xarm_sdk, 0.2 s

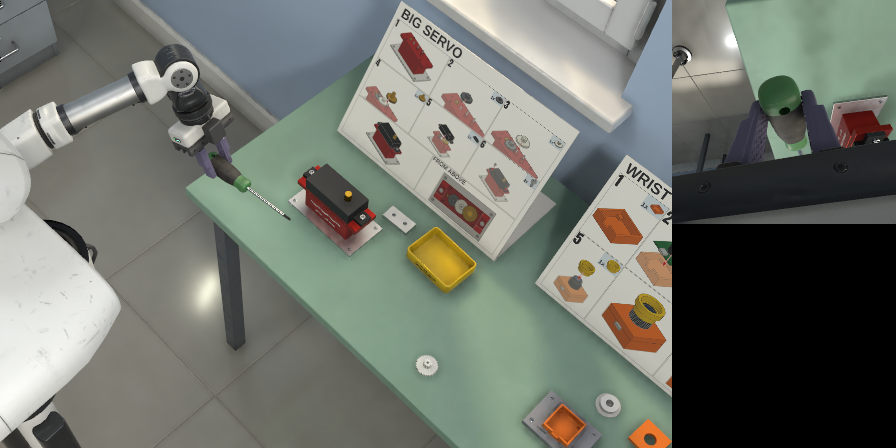R 681 145 93, 3 -33 -94, 100 5 2, 33. Camera 7 -647 1494, 43 33 -84, 66 -75 5
arm.set_servo_cartesian([680.5, 145.1, 92.9, 178.9, 19.3, 92.3])
arm.set_gripper_position(252)

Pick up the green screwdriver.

arm.set_servo_cartesian([689.9, 142.7, 132.0, 173.3, 19.4, 85.9])
arm.set_gripper_position(0)
